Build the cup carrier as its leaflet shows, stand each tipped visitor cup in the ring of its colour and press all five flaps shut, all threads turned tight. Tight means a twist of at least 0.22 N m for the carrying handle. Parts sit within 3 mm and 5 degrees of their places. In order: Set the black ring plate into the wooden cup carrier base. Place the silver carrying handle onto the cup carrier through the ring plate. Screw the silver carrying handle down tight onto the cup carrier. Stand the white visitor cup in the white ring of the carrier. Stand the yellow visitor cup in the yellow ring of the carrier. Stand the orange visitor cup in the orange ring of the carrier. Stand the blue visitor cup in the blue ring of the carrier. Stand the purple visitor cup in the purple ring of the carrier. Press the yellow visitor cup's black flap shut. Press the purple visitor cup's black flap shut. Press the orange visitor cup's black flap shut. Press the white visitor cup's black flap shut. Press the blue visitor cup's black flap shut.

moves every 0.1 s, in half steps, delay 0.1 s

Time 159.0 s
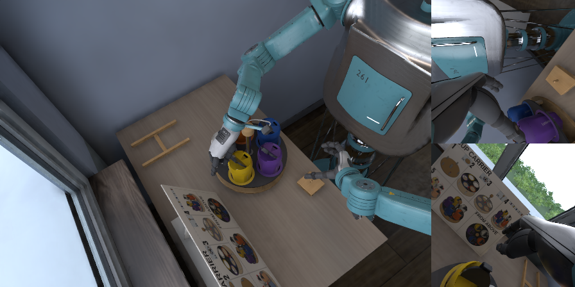C556 R491701359500600500421500439009t517549622i521599626m504547624e522676442 L561706358437562547439499421096t515512623i522394624m504393625e634652287

R500502500
hold
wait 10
Rt498491502i500498500m500507502
Rt498479503i500488501m499520503
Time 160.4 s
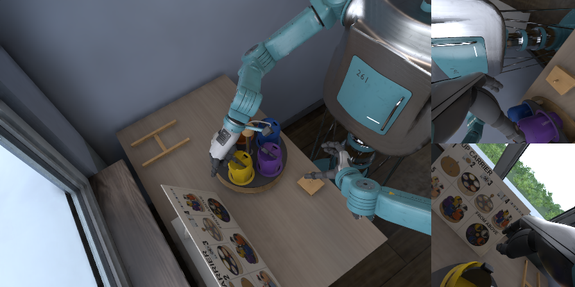C556 R491701359500600500421500439009t517549622i521599626m504548624e522676442 L561706358437562547439499421096t515512623i522394624m504393625e634652287

Rt498470502i501485500m500528501
Rt499474501i501487498m500520500
Rm500513499
Ri500497498
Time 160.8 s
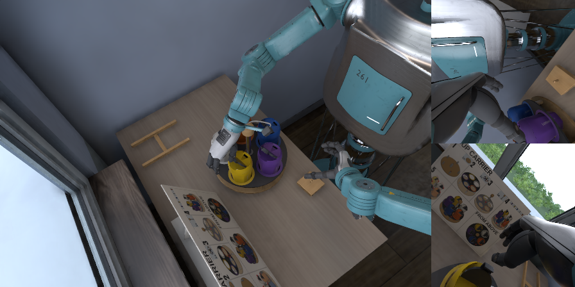C556 R491701359500600500421500439043t515519625i521580627m504574626e522676442 L561706358437562547439499421096t515512623i522394624m504393625e634652287

hold
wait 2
Rt501504500i500498500m500498500
Rt501507500i500495500m500495500
Ri500495500m500495500
